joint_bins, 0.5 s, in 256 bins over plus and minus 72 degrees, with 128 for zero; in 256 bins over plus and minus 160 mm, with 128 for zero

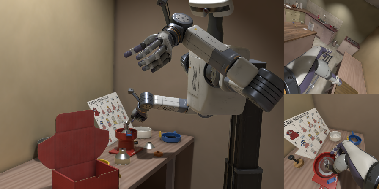R joints -31 32 19 126 -13 -94 133, 315 -549 173, 52 -30 -80, -51 -86 -1, 24, tips 15 20 124, 15 74 125, 6 43 73, -10 41 62, -22 39 57. L joints 2 88 35 130 42 -106 138, 448 512 626, 87 16 -46, 19 -98 1, 96, tips 15 12 123, 21 -106 124, 4 -106 125, -13 -107 122, -28 -104 102. Torso joints 841. Base. Camera 596 1618 723, -15 -97 -18, -99 15 3

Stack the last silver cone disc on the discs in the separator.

92 112 152 126 129 180 127 76 128 128 128 128 128 128 129 128 129 128 128 130 128 128 129 128 128 128 128 128 129 128 255 128 128 128 128 128 128 128 128 128 128 128 128 128 128 128 129 128 128 128
